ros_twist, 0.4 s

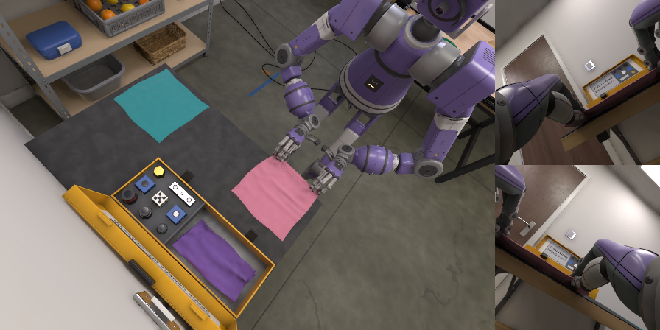R 420 -73 823, 89 -1 -45, 45 0 89, 0, tips 14 41 124, 22 49 125, 7 49 127, -13 47 122. L 422 94 823, 89 -1 -45, -45 0 -89, 0, tips 16 -42 125, 23 -51 126, 8 -51 127, -13 -47 122. Base. Camera 952 -24 1663, -44 -13 -89, -64 74 21

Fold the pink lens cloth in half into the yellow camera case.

right_twist: {linear: {x: 0.029, y: -0.001, z: 0.095}, angular: {x: 0.00, y: 0.28, z: -0.01}}
right_gripper: {position: 0.000}
right_thumb: {thumb_x: 0.000, thumb_y: 0.000, thumb_z: 0.000}
right_index: {index_x: 0.000, index_y: 0.000, index_z: 0.000}
right_middle: {middle_x: 0.000, middle_y: 0.000, middle_z: 0.000}
right_ring: {ring_x: 0.000, ring_y: 0.000, ring_z: 0.000}
left_twist: {linear: {x: 0.028, y: 0.001, z: 0.097}, angular: {x: 0.01, y: 0.28, z: -0.01}}
left_gripper: {position: 0.001}
left_thumb: {thumb_x: 0.000, thumb_y: 0.000, thumb_z: 0.000}
left_index: {index_x: 0.000, index_y: 0.000, index_z: 0.000}
left_middle: {middle_x: 0.000, middle_y: 0.000, middle_z: 0.000}
left_ring: {ring_x: 0.000, ring_y: 0.000, ring_z: 0.000}
cmd_vel: {linear: {x: 0.000, y: 0.000}, angular: {z: 0.000}}
